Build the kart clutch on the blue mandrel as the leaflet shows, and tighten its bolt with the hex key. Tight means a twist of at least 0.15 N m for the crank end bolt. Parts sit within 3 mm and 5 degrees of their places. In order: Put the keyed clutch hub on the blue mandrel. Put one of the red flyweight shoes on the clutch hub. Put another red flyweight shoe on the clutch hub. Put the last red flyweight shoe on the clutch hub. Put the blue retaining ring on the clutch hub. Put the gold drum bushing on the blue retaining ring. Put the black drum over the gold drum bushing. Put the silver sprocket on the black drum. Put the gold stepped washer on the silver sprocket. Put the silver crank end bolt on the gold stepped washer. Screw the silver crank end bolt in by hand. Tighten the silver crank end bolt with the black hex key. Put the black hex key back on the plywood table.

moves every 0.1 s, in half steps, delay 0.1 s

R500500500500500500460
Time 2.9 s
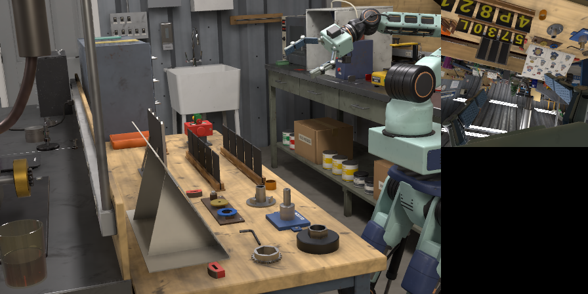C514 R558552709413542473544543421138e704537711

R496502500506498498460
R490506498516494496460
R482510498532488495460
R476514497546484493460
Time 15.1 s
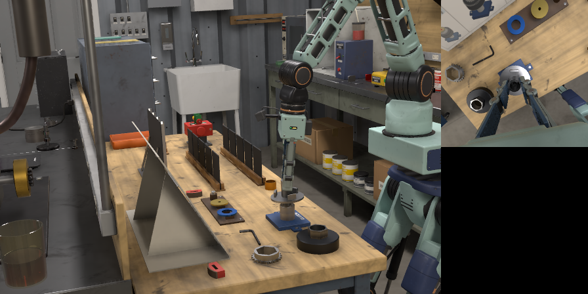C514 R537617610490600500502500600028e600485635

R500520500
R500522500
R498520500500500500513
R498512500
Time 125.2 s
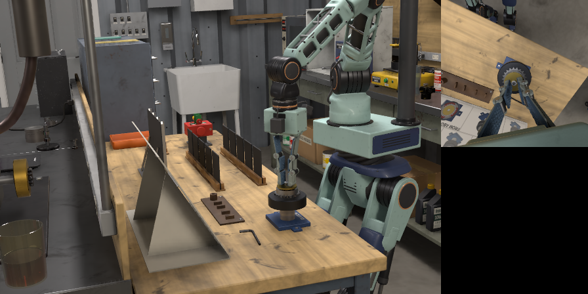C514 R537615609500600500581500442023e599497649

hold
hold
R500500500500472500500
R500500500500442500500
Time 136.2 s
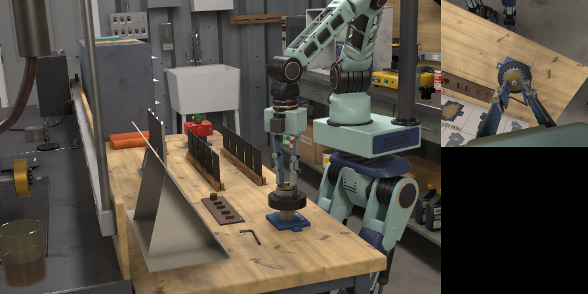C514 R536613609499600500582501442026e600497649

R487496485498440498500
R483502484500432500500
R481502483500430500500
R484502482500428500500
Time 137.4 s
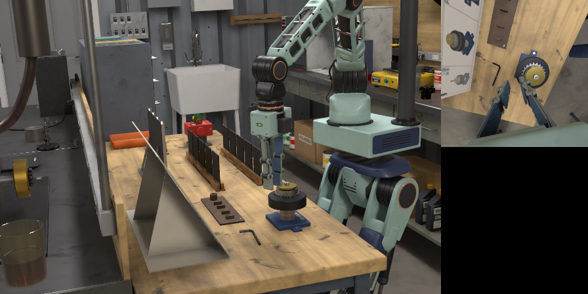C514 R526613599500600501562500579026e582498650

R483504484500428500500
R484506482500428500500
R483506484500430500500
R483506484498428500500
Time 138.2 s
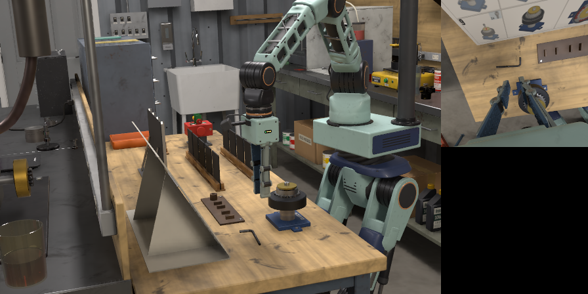C514 R519615592500600500464500593026e569503650

R483510486500428500500
R487518487498430500500
R490530490498430500500
R493544494500428500500
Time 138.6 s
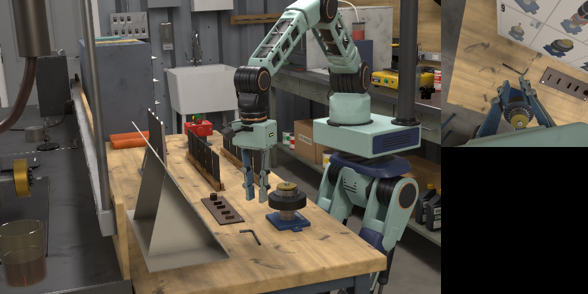C514 R516617588500600501419500559026e563507649

R497554497500430500500
R498556498498436502500
R500548500498446502500
R500534500500460500500
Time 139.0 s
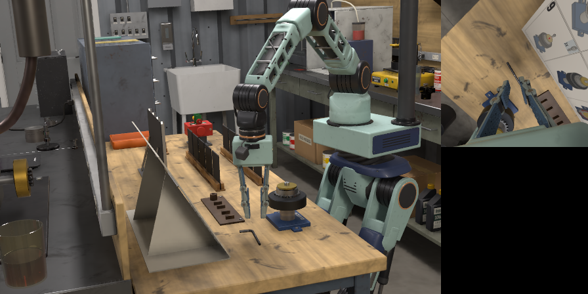C514 R515627587500600500400500510026e557513648

R500522500500476500500
R500510500500490500500
hold
hold
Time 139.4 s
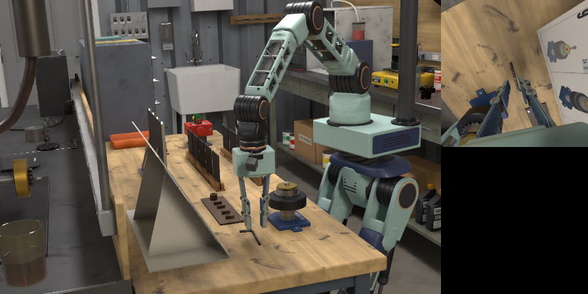C514 R515634587500600500401500483026e554515648

hold
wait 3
R498514500
R496528499500502500500
R496530499
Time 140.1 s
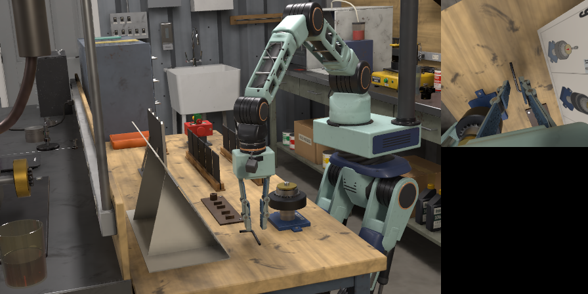C514 R515636587500600500401500483026e554516648

R498524500
R500520500
R500516500
R500508500
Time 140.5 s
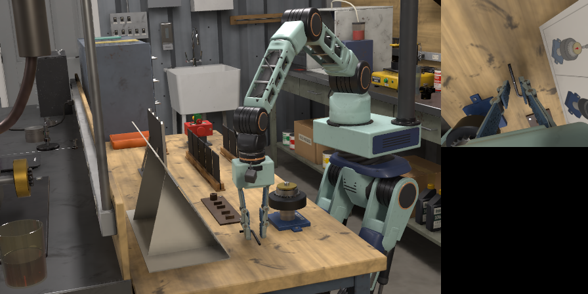C514 R514641587500600500401500484026e553519646

R500508500500500500490
R500508500500500500490
R500508500500500500490
R498508500500500500479
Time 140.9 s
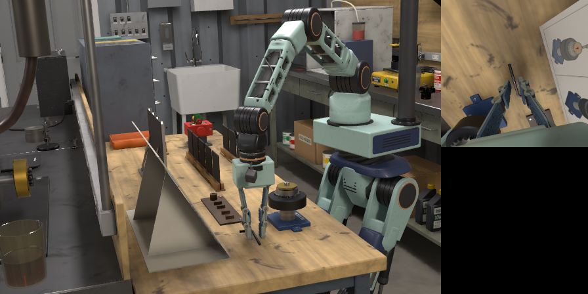C514 R514641587500600500401500484017e553519646

hold
R500506502
hold
hold
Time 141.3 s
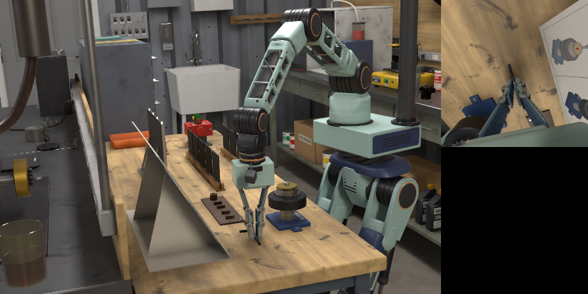C514 R514642586500600500401500484006e553520646

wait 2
R502494500500504502500
R502484498499508504500
R504480491493520511500
R506484483490534516500
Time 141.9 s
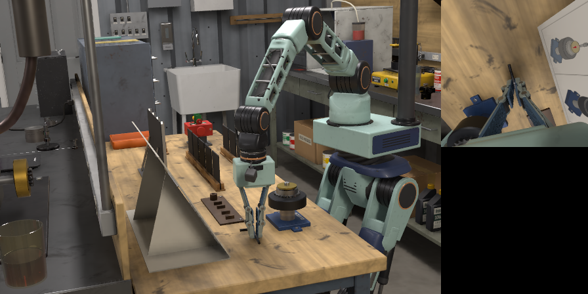C514 R514641587499600499401499486006e554518646

R509482477483546521500
R512478476475552521500
R516476477467556517500
R520478476462556514500
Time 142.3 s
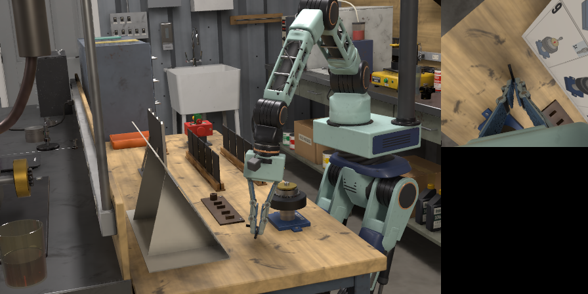C514 R516636582483598489403485521006e566510645

R522478476459556509500
R522478476456554504500
R523480479452552501500
R522478483451550501500
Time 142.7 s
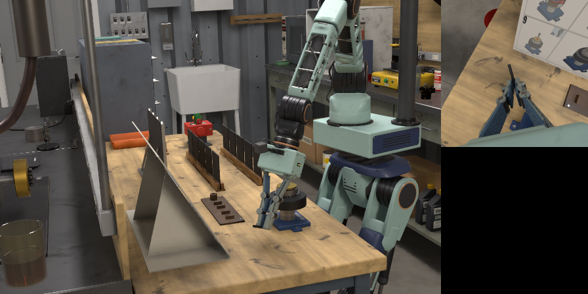C514 R520632578469591472419490558006e581504645

R523476487449550499500
R523474491449548499500
R521472497449546499500e534494502
R524470501449546499500
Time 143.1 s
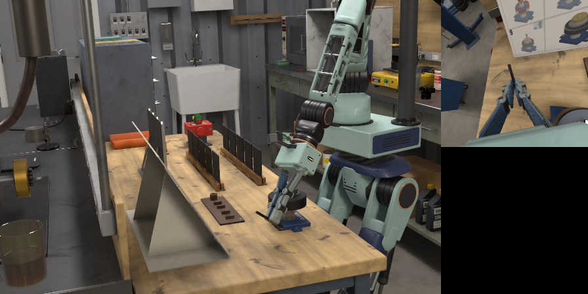C514 R525626574453574453451523584006e592502645

R524466510448546496500
R525464518448546496500
R522464528447546498500
R523464534447544500500
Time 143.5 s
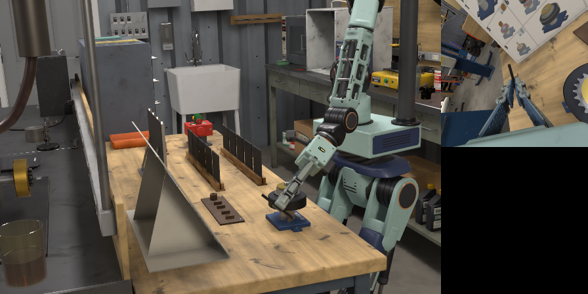C514 R531618577437555446483558580006e598501645

R521466544447542500500
R519470553447542500500
R517474568444542504500e540526478
R515478579445540508500e544536471
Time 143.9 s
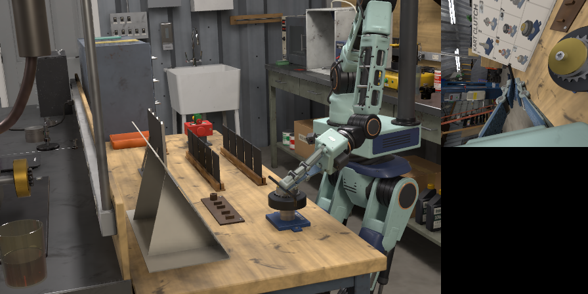C514 R535610587420535451506586551006e605502644

R513484595448538513500
R509490605453536516500
R504498597465528517500
R503502579478518514500
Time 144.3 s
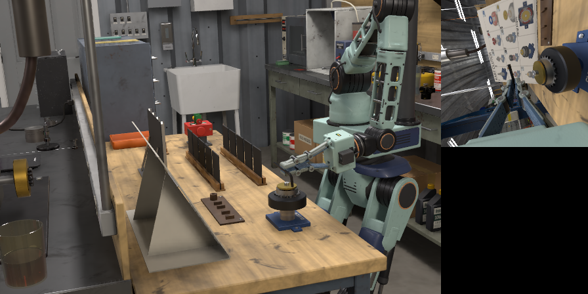C514 R538606607406511467507599512006e613511638

R502504556488512509500
R501504533494508507500
R501504515
hold
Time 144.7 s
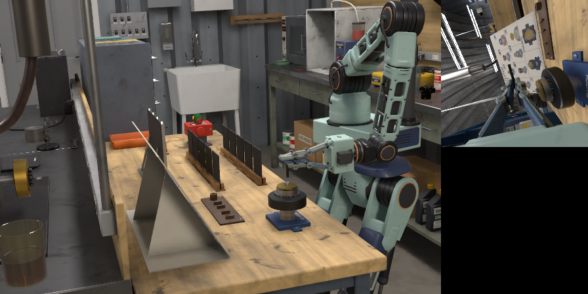C514 R538606620403500475500600500006e617519633

hold
hold
hold
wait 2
R498510502
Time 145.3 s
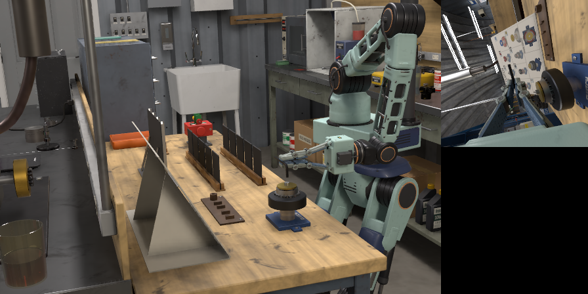C514 R538606621403500476500600500006e617519633

R497520503500502502500
R498520502
R500514500500500500500
R500510502
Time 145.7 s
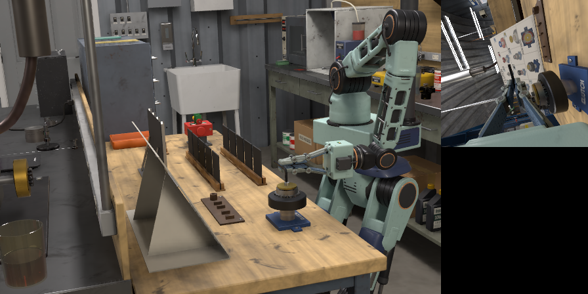C514 R538610621403498477498600500006e617523631

R500508502
R500508500
hold
hold
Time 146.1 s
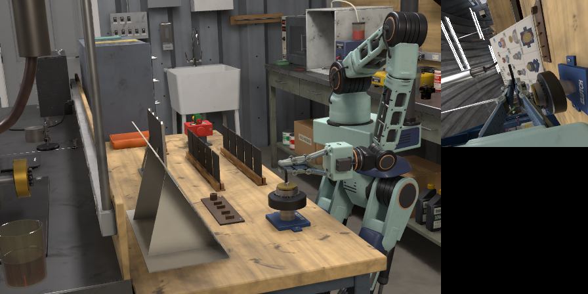C514 R538610621403498477498600498006e617525630

R500498500
R500492500
R500492500
hold
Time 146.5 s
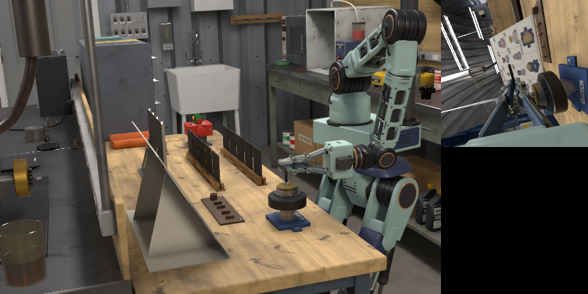C514 R538609621403499476499600500006e617523631

hold
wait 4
R500500500500500498500
R502500500501500496500
R502504500
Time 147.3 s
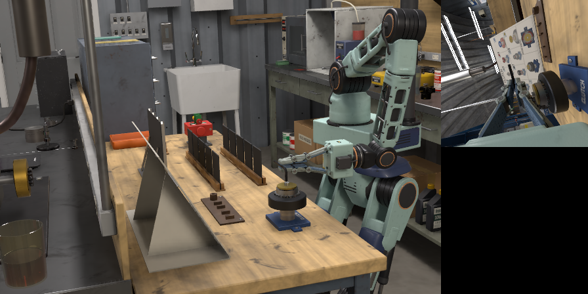C514 R538609621403500476499600500006e617522631

R500506500
R498508500
R500506500
R500504500
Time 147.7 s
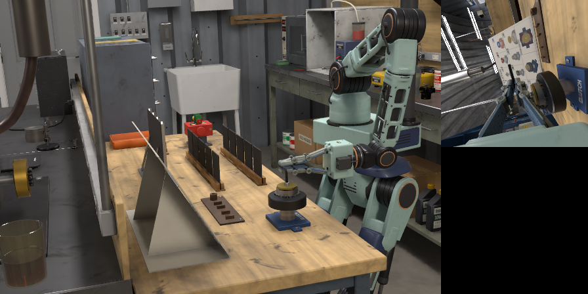C514 R538610621403501476501600500006e617523631

hold
hold
hold
R500500500500500500510
R500500500500500500508
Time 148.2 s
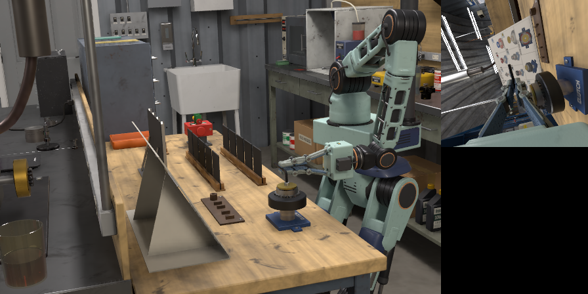C514 R538611621403501476501600500006e617523631

hold
hold
hold
R498500500
R494500499
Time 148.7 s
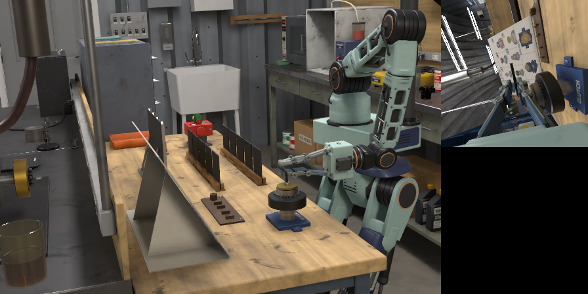C514 R538611621403501476501600500014e617523631

R494500499500500502500
R496500499
hold
hold
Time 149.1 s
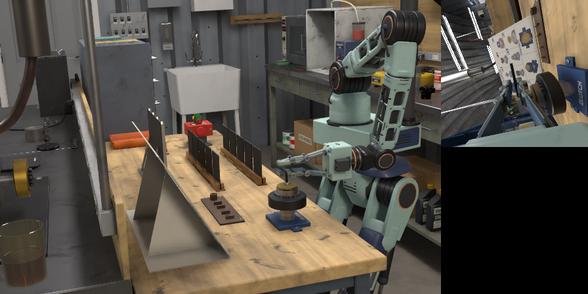C514 R537611621403500476500600500014e616524630

R500500500500500500486
hold
hold
hold
hold
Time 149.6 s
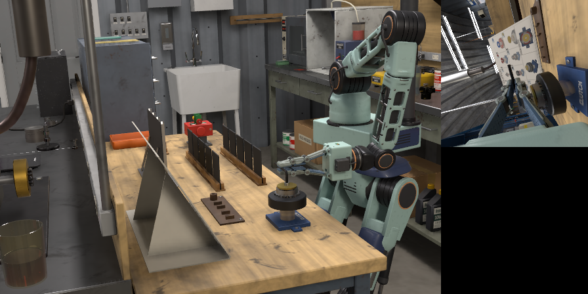C514 R537611621403500476500600500007e616524630

hold
R500500500500502500500
R504500501500508500500
R506500499500516500500
R508500500500522500500
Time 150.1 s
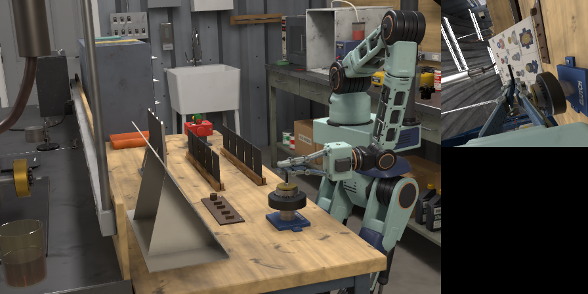C514 R537611621402500479500600500006e616524630

R509500498500524500500
R509500498500524500500
R509500498500522500500
R509500498500524500500
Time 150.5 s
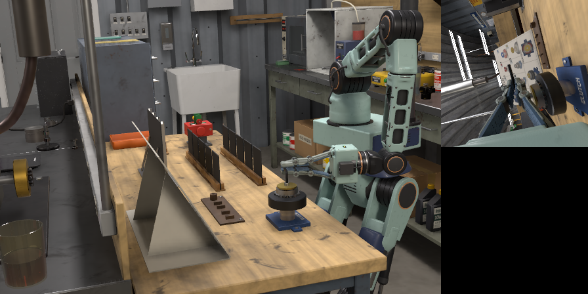C514 R539611621400500498500600500006e615523630

R509500498498524500500
R509500498498524500500
R509500496500524500500
R509500496500524500500
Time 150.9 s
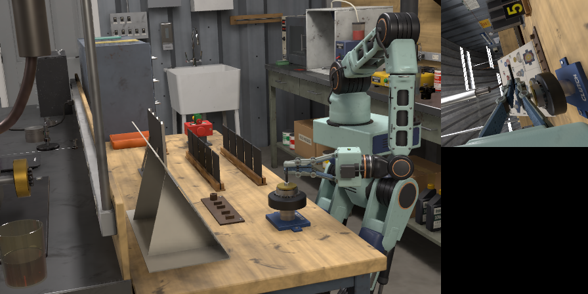C514 R541611620401500517500600500006e612525629

R509500496500520500500
R507500497500516500500
R507500497500510500500
R504500499
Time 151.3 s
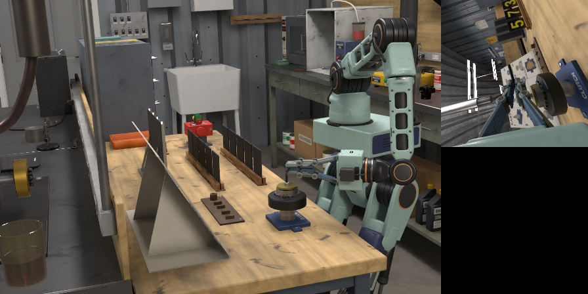C514 R543611619406500533500600500006e609528627

hold
hold
R500500502500490500500
R497500503500482500500
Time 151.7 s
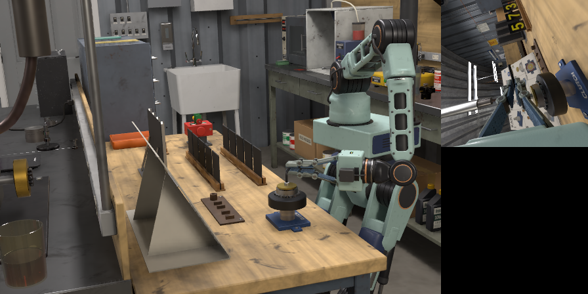C514 R543611619406500535500600500006e609529627

R500498502500486500500
R500494500
R500490500
R500488500
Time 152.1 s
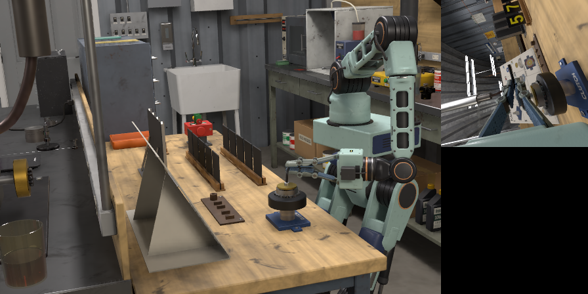C514 R542611620404500526500600500006e611527628

R500488500
R500484500
R498478498
R497474493500498500500
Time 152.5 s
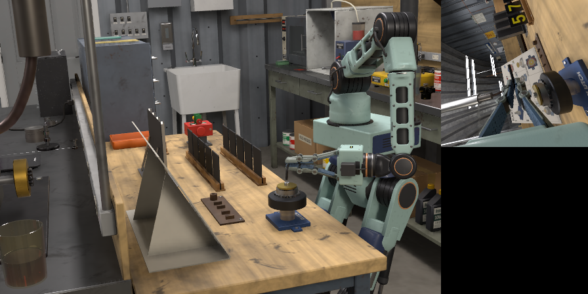C514 R542608620404500526500600500006e611524629

R485476474501490496500
R473478449502478490500
R462480424509468486500
R454480405517456481500
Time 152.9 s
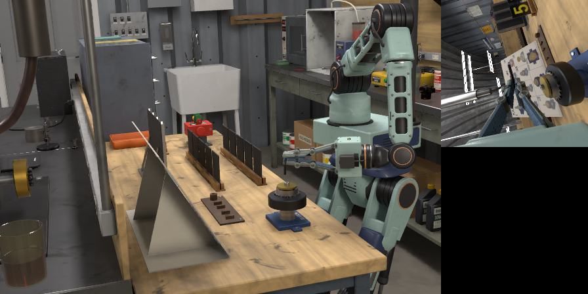C514 R539602614402503519504600501006e609518632

R454488405525452479500
R457498410533450481500
R463510418538448484500
R469518427542448485500
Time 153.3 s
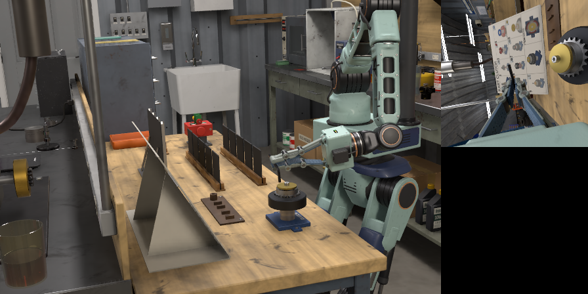C514 R529600593402517488514596523006e603508639

R473524438544450487500
R476530445547450490500
R480536454548450495500e473484519
R484538463548450497500e474486517
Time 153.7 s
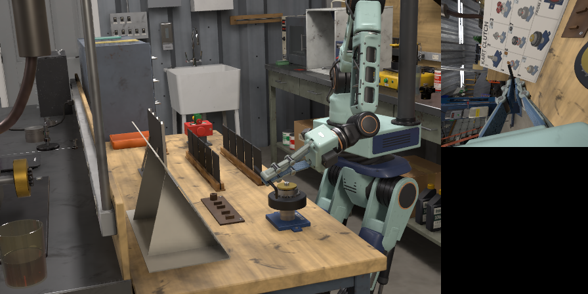C514 R524604580412532464509584553006e595503643

R486538472550450497500e470488516
R486540480550450497500
R489540487549448499500
R489538493549448501500
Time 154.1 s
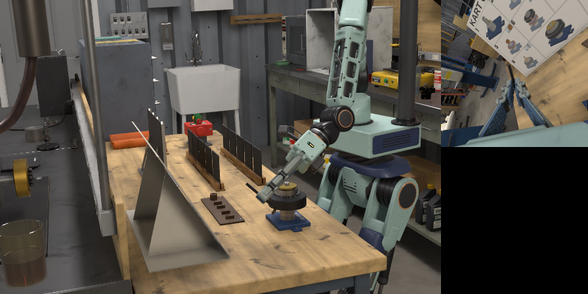C514 R520614572432553449481555582006e589501646

R490536500549450503500
R492536506549450503500
R493532513549448503500
R490528518549448503500
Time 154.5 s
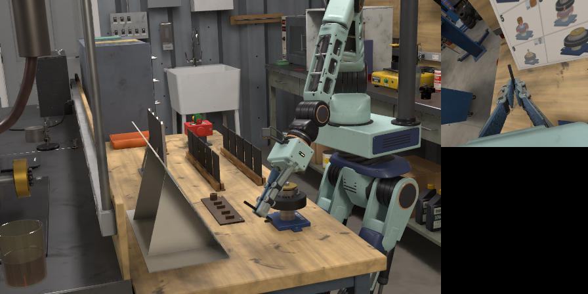C514 R518622572451571449448522582006e583501648

R491526523547450500500
R492526525547450500500
R491524529546448498500
R491522529544448496500
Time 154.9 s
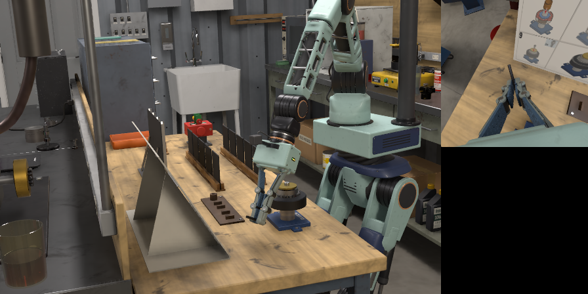C514 R516628576467587463419494558006e575502648

R491524529543448491500
R494528527541448489500
R497528524534450485500
R499526520529452482500
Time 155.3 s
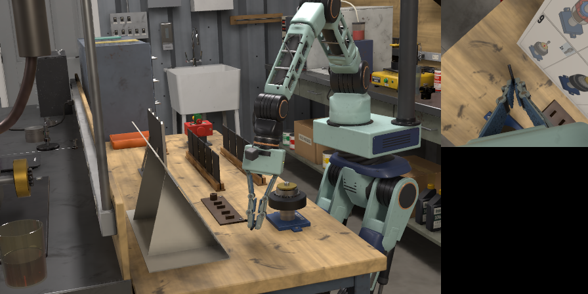C514 R514633582482596481404486523006e564508648

R500524516520462482500
R501520513513474487500
R502518509506486491500
R502518502503494497512
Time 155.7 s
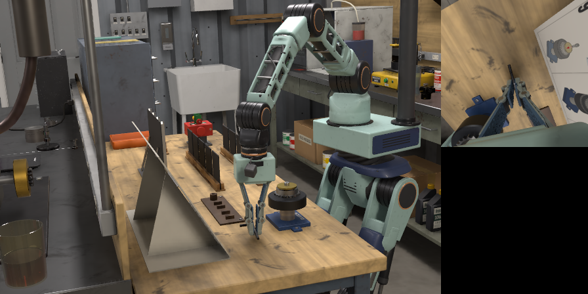C514 R514639586498600498401498486006e554517647

R500512500
hold
hold
hold
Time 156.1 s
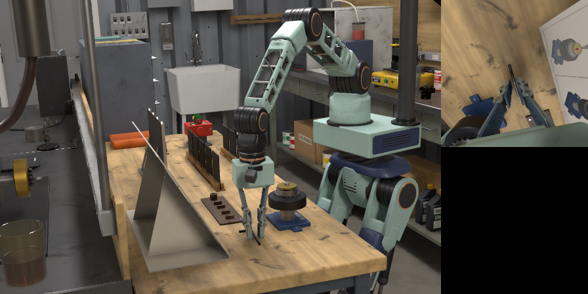C514 R514641587500600500401500484018e553519646

hold
R500480500
R500456500
R500426500
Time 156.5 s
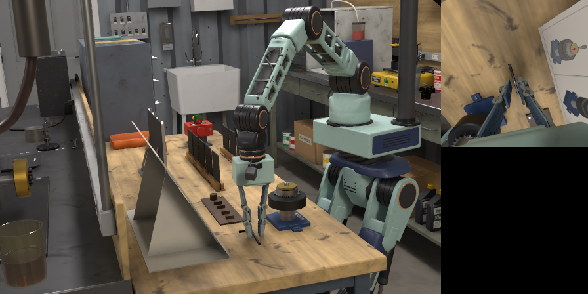C514 R514638586500600499401500484018e553518647

R500408502
R502396502
R503394505495500503500
R508396510488500509500
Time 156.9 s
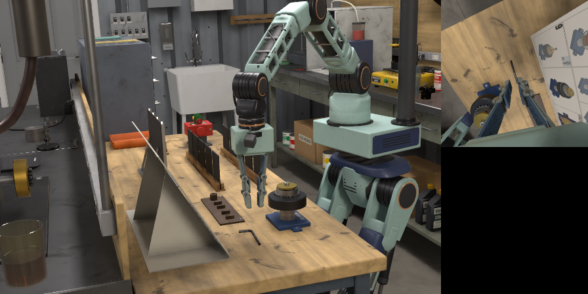C514 R514618587499600498401499484018e557509652

R512402517480500514540
R516420520478500515540
R514440520480500514540
R509464514485500511540
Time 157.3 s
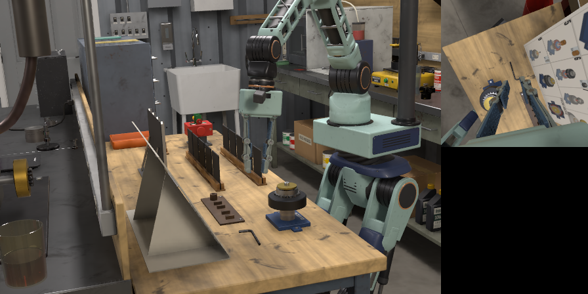C514 R517599590490598485402488485029e567492666

R505480507490500506540
R503490503495500503540
R502496500500500500530
R500500500
